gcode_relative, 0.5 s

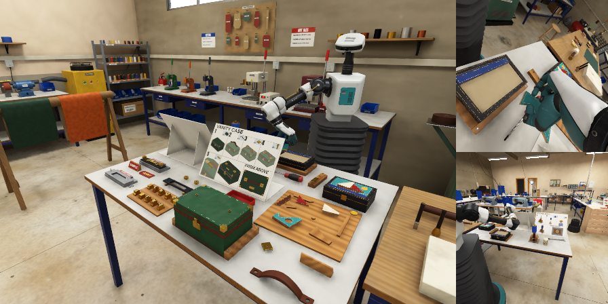R 422 -392 970, 0 0 -100, 22 97 0, 11, tips 18 28 107, 18 64 109, 7 44 65, -10 42 57, -21 41 52. Base. Camera 1750 -568 1457, -92 -10 -37, -11 99 0

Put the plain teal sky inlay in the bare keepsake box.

G91 G1 X-40.5 Y96.2 Z-58.4 A0.9 B-0.3 C-14.2 S0.0
M100 (thumb) 0.0 3.5 -1.2
M100 (index) 1.0 -3.5 -2.3
M100 (middle) 0.0 1.0 -2.3
M100 (little) -0.1 0.2 -0.2
M100 (base) 0.3 0.0 0.0
